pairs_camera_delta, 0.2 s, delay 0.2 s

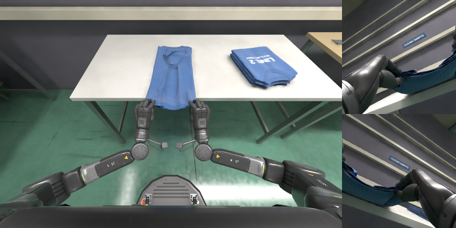R 98 -50 594, -15 -65 74, 6 -76 -65, 0, tips 16 41 125, 23 52 126, 3 49 126, -12 46 122, -27 49 109. L -86 -52 595, 18 -65 74, 5 76 65, 0, tips 16 -36 125, 22 -51 126, 4 -50 126, -13 -47 122, -28 -49 109. Base. Head 0 52. Camera 536, 0 -56 -83

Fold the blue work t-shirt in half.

R: position x=+0 y=-2 z=+4 rotation rx=-0.1 ry=+0.0 rz=+0.0 thumb thumb_x=+6 thumb_y=+42 thumb_z=-25 index index_x=-5 index_y=-27 index_z=-14 middle middle_x=+2 middle_y=-14 middle_z=-8 ring ring_x=+0 ring_y=+1 ring_z=+0 little little_x=+0 little_y=+0 little_z=+0 | L: position x=+0 y=-2 z=+4 rotation rx=-0.1 ry=+0.0 rz=+0.0 thumb thumb_x=+6 thumb_y=-45 thumb_z=-26 index index_x=-4 index_y=+27 index_z=-13 middle middle_x=+2 middle_y=+14 middle_z=-8 ring ring_x=+0 ring_y=+0 ring_z=+0 little little_x=+0 little_y=+0 little_z=+0 | base forward=-28 left=+0 turn_left=+0.1 | head pan=+0.0 tilt=-0.1
